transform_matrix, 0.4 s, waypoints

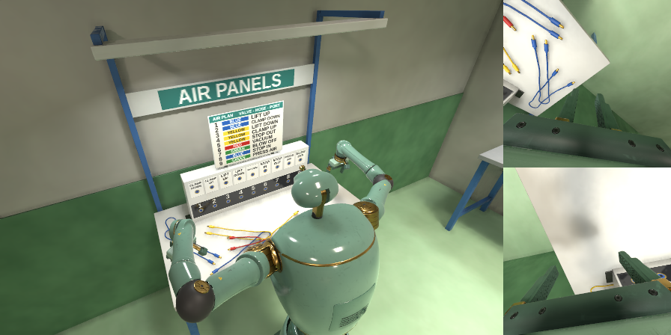R 555 -499 163, 16 1 -99, -3 100 0, 110. L 295 491 235, 24 17 -96, -57 82 0, 31. Base. Camera -407 467 1079, 77 -33 -55, -42 -91 -4
right matrix: -0.986 -0.031 0.164 0.555 -0.030 1.000 0.009 -0.499 -0.164 0.004 -0.987 0.163; gripper: 0.110
left matrix: -0.782 -0.574 0.242 0.295 -0.548 0.819 0.171 0.491 -0.296 0.001 -0.955 0.235; gripper: 0.031
base: 0.000 0.000 0.000

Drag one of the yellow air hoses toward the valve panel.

right matrix: -0.986 -0.031 0.164 0.555 -0.030 1.000 0.009 -0.499 -0.164 0.004 -0.986 0.163
left matrix: -0.783 -0.574 0.241 0.296 -0.548 0.819 0.171 0.491 -0.296 0.002 -0.955 0.235
base: 0.033 -0.109 0.144
